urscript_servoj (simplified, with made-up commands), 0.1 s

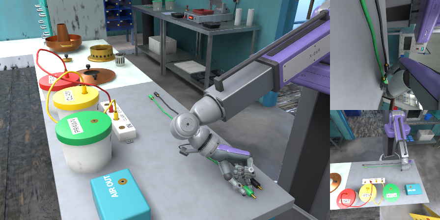R joints 8 70 160 42 -110 167, 566 76 12, 15 72 -67, -98 20 0, 0, tips 13 40 122, 16 64 123, 6 35 78, -8 28 66, -16 30 57. Torso joints 697. Base. Camera 1045 359 521, -54 -70 -47, -80 61 0
servoj([0.1361, 1.2224, 0.160, 0.7342, -1.9200, 2.9163])
rq_move(255)
set_thumb([0.013, 0.040, 0.122])
set_index([0.016, 0.064, 0.123])
set_middle([0.006, 0.035, 0.078])
set_ring([-0.008, 0.028, 0.066])
set_little([-0.016, 0.030, 0.057])
set_torso([0.697])
set_base([0.000, 0.000, 0.0000])

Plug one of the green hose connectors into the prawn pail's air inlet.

servoj([0.1221, 1.2734, 0.169, 0.6410, -1.9195, 2.9080])
set_thumb([0.019, 0.070, 0.105])
set_index([0.021, 0.032, 0.110])
set_middle([0.006, 0.034, 0.075])
set_ring([-0.008, 0.028, 0.065])
set_little([-0.016, 0.031, 0.057])
